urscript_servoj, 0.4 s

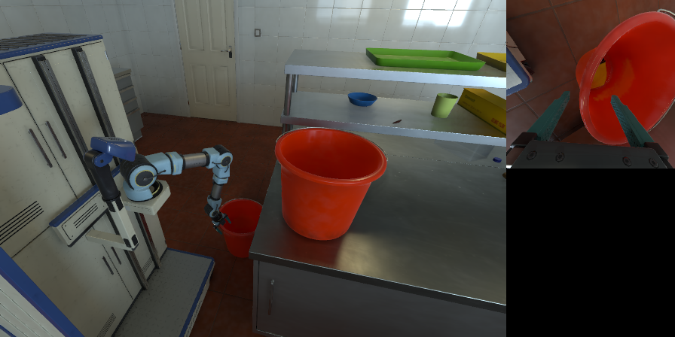R joints 36 98 4 100 3 -39 77, 505 -333 331, 33 -17 -93, 83 -42 38, 80. Torso joints 579. Camera -553 -766 1570, 81 19 -56, 23 -97 1
servoj([0.6214, 1.7083, 0.0765, 1.7519, 0.0444, -0.6819, 1.3525])
rq_move(0)
set_torso([0.579])

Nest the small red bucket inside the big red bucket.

servoj([0.6247, 1.8383, 0.0822, 1.5696, 0.0403, -0.6309, 1.3406])
rq_move(25)
